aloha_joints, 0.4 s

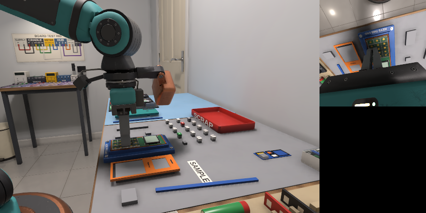R joints 16 -9 122 0 67 -22, 516 -134 38, 1 -1 -100, -11 99 -1, 5. Camera 547 -539 211, 12 96 -24, 99 -13 -2
[0.284, -0.163, 2.129, -0.005, 1.167, -0.391, 0.04]

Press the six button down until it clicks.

[0.256, -0.140, 2.090, -0.006, 1.188, -0.362, 0.07]
